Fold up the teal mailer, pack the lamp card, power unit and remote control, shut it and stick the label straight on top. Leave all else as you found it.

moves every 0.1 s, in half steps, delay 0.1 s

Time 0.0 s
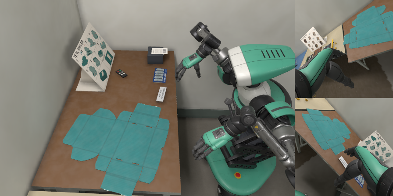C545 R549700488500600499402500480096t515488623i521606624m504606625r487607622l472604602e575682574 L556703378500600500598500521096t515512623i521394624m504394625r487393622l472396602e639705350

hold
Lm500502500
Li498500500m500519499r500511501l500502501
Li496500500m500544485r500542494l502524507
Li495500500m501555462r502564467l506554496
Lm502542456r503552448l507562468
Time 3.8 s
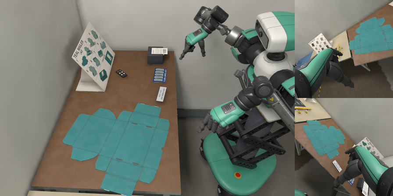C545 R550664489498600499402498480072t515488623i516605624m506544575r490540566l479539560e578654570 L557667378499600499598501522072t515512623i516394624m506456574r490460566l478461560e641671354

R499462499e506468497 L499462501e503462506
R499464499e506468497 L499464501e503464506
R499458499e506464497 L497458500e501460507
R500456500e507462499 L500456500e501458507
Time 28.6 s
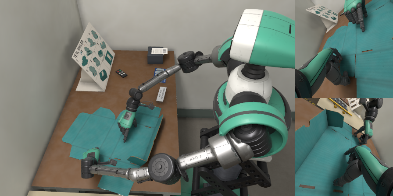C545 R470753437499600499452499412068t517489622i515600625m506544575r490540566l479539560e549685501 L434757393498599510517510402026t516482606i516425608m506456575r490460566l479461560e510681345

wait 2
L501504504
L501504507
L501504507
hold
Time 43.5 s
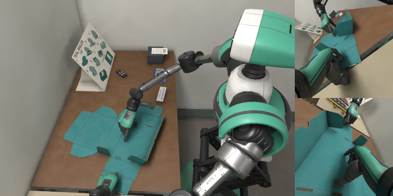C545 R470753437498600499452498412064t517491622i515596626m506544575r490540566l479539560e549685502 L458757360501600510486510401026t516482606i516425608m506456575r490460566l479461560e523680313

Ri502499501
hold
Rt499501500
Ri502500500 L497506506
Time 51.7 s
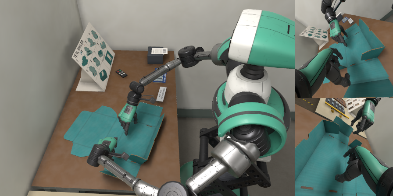C545 R474740439499600499446499416043t516507621i515586623m506544575r490540566l479539560e552679510 L457733394501600507489507401044t516492618i515411621m506456575r490460566l479461560e516674318

R560486525497538503500t500509485i500493485 L513500554496502501500t500516506i500488504
R566496525496540501500t500505491i501490486 L512502553496502501500t501513501i500489499
R565496524494540503500t500506494i500497493 L510502554496502501500t499508499
R565496524496540504500i500497498 L512504555494500500500t499505499
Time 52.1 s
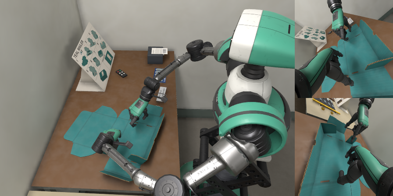C545 R486737443495600497426495433030t516515608i516577608m506544575r490540566l479539560e565678520 L460734405500600504488504401069t516510624i515396624m506456575r490460566l479461560e513675324

R565496524496540504500t501510497i501492497m500500498r500500498l500500499 L513504554494500500500
R569496528496540504500t500501499i500499499m500500499r500500499l501500500 L512510553496502501500e485498534
R573496530497538503500i500501500 L510522548496502501500
R581498536499526501500i500503501r500500501l500500501 L508546534
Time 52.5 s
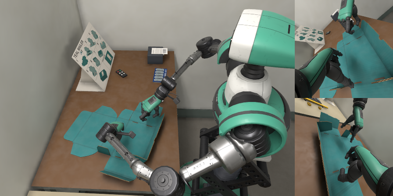C545 R501736449491600496410490457025t516520606i516575607m506544574r490540565l479539559e580678526 L462736415500600500487500401072t515512623i515395624m506456575r490460566l479461560e510675331

R581500538499514501500 L504568518
R563500531 L500572506
R539500518 L500564500
R518502507 L499554499
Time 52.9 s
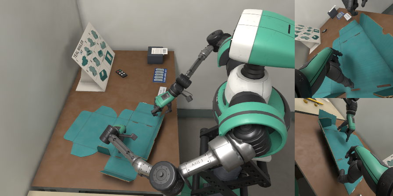C545 R514736455489599496408489462026t516518606i517576607m506544574r490540566l478539560e593671531 L462749418500600500487500401072t515512623i515395624m506456575r490460566l479461560e512681337

L500544500
R500500500 L500526500
hold
Lt500498501
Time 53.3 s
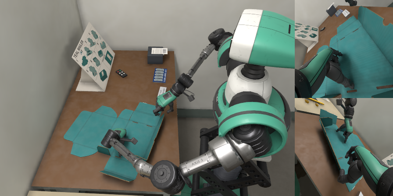C545 R515736455490599496408489462026t516518606i517576607m506544574r490540566l478539560e593670531 L462754418500600500487500401074t515514622i515395624m506456575r490460566l479461560e512683339

Li501499500
Lt500497501
Lt500497501
R497500500 Lt500497501
Lt500496501
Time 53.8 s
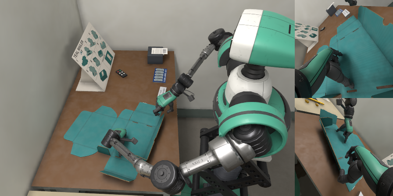C545 R515736455490599496408489462026t516518606i517576607m506544574r490540566l478539560e593670531 L462754418499600500487500401073t515514623i515395624m506456575r490460566l479461560e512683339

hold
R497500500
hold
hold
R492546500499506501500 Lt500495502
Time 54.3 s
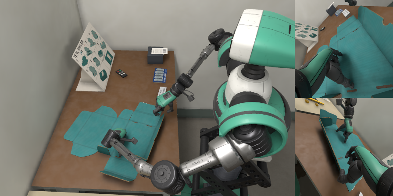C545 R514736455490599496408489462026t516518606i517576607m506544574r490540566l478539560e593670531 L462754418499600500487500401073t515513622i515394624m506456575r490460566l479461560e512683339

R483586500498508504500
R467576506498500504500
R449532513498486504500
R436498511499474501500 Lt500495501
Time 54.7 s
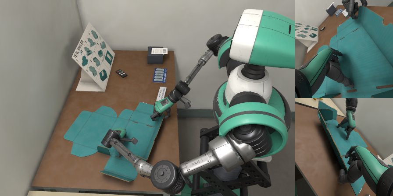C545 R508748456488599495409486461026t516518606i517576607m506544574r490540566l478539560e590677528 L462754418499600500487499401073t515513623i515394624m506456575r490460566l479461560e512683339

R433484503500464500500t501500500e445476500
R435480487500460500500e432476496
R440482472499460501500t501501500
R453488457499460501500 Lt500494501
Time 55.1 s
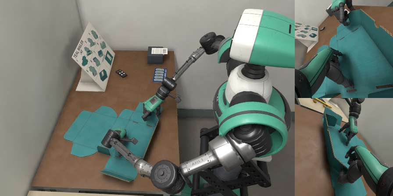C545 R496745454489599492422486439027t517518607i517576607m506544574r490540566l478539560e578673527 L462754418499600500487499401073t515513622i515394624m506456575r490460566l479461560e512683339

R466488444499458501500
R482492435500458500500t499501500
R496496429500460500500
R514504431499468499500t499502499 Lt499496501
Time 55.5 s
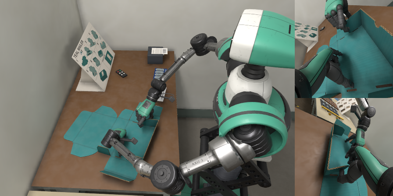C545 R491744441491599489443486419027t516518607i517576607m506544574r490540566l478539560e565674522 L462754417499600499487499401073t515512623i515393623m506456575r490460566l479461560e512683339

R524510438499478499500 Li500501501
R528512448
R525512462 Li500502501
R519510476500500500500t501500500 Lt499495501
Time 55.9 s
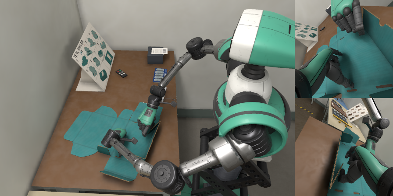C545 R496746430493599488451486414025t516520606i517576607m506544574r490540566l478539560e561677519 L462754418499600499487499401073t515513622i515393623m506456575r490460566l479461560e512683339

R514508486
R513506490t501499500
R507502499t501499501 Li500502501
R482484531499502501500e505478514
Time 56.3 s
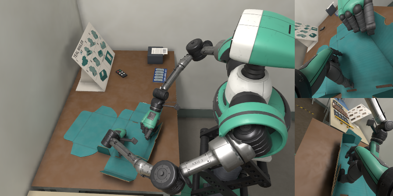C545 R499747428493599488451486414025t516519606i517576607m506544574r490540566l478539560e562678518 L462754418499600499487499401073t515512623i515393623m506456575r490460566l479461560e512683339

R458462566494504503500t501499501 Li500503501
R450448589493508504500
R456448595493512504500
R456456598494516503500
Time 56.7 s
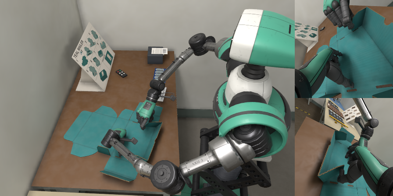C545 R491738444489598484447481417026t517518607i517576607m506544574r490540566l478539560e567671524 L462754418499600499487499401072t515512623i515395624m506456575r490460566l479461560e512683339

R451472599497518500500t499500500
R448490602501518499500
R446506602503518497500
R443524594504518496500
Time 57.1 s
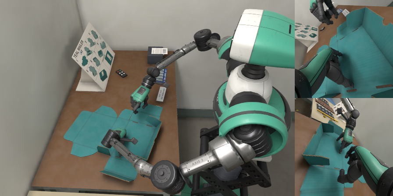C545 R481734465488598485437481425026t516518607i517576607m506544574r490540566l478539560e572668527 L462754418499600499487499401072t515512623i515395624m506456575r490460566l479461560e512683339

R440540579506516494500e475510485
R437562558507514493500e457520472
R435578543507512493500e448532461
R447578526507510496500e454536458 Li501501501
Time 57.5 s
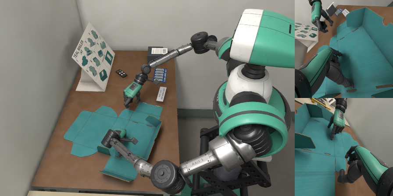C545 R469746479491599490429487431026t516518607i517576607m506544574r490540566l478539560e564673522 L462754418499600499487499401072t515512623i515395624m506456575r490460566l479461560e512683339

R461566518506508497500e465530464
R480550508
R491538503
R497520500
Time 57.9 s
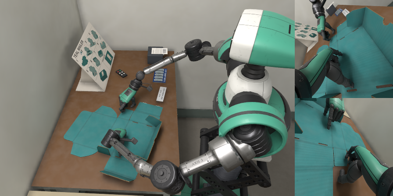C545 R465757481493599492427489433026t516519607i517576607m506544574r490540566l478539560e559678516 L462754418499600499487499401072t515512623i516394623m506456575r490460566l479461560e512683339

hold
R500508500 Li500503501
hold
Rt501499500
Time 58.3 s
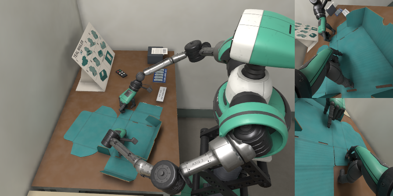C545 R464757481492599493426490433026t516519606i517576607m506544574r490540566l478539560e559678516 L462754418499600499487499401072t515512623i515394623m506456575r490460566l479461560e512683339

hold
Rt501499501
Li500503501
Rt501499501
Rt500499501
Li501504501
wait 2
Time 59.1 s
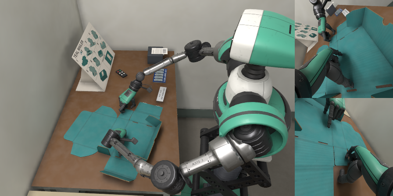C545 R464757481492599493426490433026t516519606i517576607m506544574r490540566l478539560e559678516 L462754418499600499487499401072t515512623i515394623m506456575r490460566l479461560e512683339

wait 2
Li501506502
Li501507502
Li501509503
Lt500496501i501510503
Li501511503
Li501512503
Li501513503
Lt500495501
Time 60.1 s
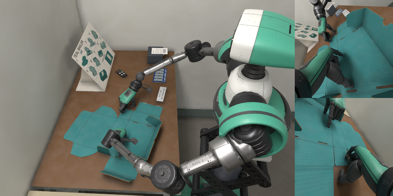C545 R464757481492599493426490433026t516519606i517576607m506544574r490540566l478539560e559678516 L462754418499600500487500401072t515513622i515397624m506456575r490460566l479461560e512683339

Rt500498501 Li500512503
hold
hold
R501508499
R497506491t500499501
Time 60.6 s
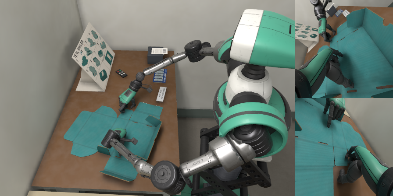C545 R464757481492599493426490433026t516518607i517576607m506544574r490540566l478539560e559678516 L462754418499600501487500401070t515512622i515399625m506456575r490460566l479461560e512683339

R495504483 L500516497
R493504476 L500518497i501510502
R493502476
hold
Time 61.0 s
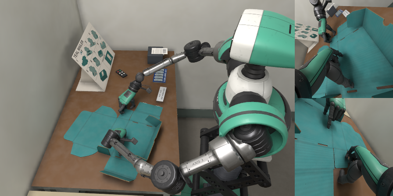C545 R463756478492599493426490433027t516518607i517576607m506544574r490540566l478539560e557678515 L462754418499600501487501401070t515512623i516399625m506456575r490460566l479461560e512683339

hold
R497504491t502502500
Rt502502499 L502520496i500509502
hold
R499504493t502503499
hold
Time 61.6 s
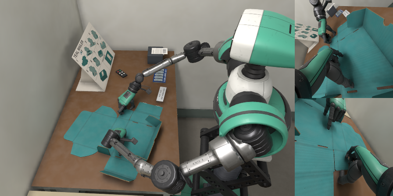C545 R463756478492599493427490433028t515517607i517576607m506544574r490540566l478539560e557678515 L462754418499600501487501401069t515512623i516400625m506456575r490460566l479461560e512683339

R497502494499500501500t503504499
R499500496496500504500 Lt499495501
R499496496488498511500t503504498
R500490494483500517500t503504498
R499486493481500518500
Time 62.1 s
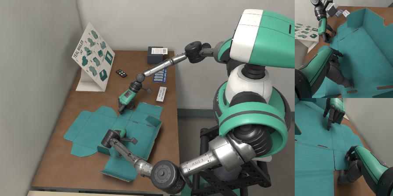C545 R463755478485598487428481433027t516518607i517576607m506544574r490540566l478539560e561681516 L462754418500600501487501401069t515512623i516400625m506456575r490460566l479461560e512683339

R497482491484500515500t502504498
R496482490486500514500
R496484490488500511500
R497492491491500505500
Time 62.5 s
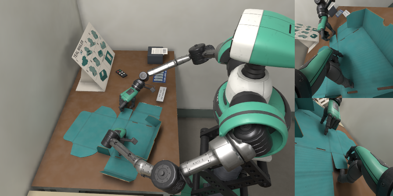C545 R463752478476595478431467436024t516520605i517576607m506544574r490540566l478539560e566684517 L462754418499600501487501401068t515512623i515401626m506456575r490460566l479461560e512683339

Rt502501500
Rt502500500
hold
Rt502500500
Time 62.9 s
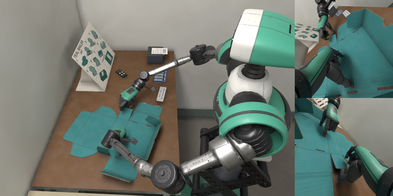C545 R463751478475594477431466436025t516520606i517576607m506544574r490540566l478539560e566685517 L462754418499600501487501401068t515512623i515401626m506456575r490460566l479461560e512683339

R497500491500500500500
R497496489501500499500 Li501507501
R496490487504500496500t502500500
R493486481509500489500t502500501
R493484479516500482500e465454506
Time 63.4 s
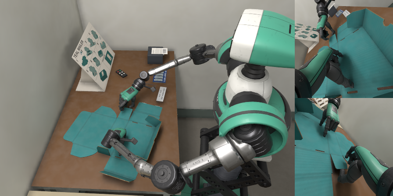C545 R463750477476595479430468436026t516519606i517576607m506544574r490540566l478539560e565682518 L462754418499600501487501401069t515512623i515401625m506456575r490460566l479461560e512683339

R493486479520500478500e455448502 Li501508502
R493490479522500476500t503501500
R493492479520500475500
R493492476522500476500t504501499
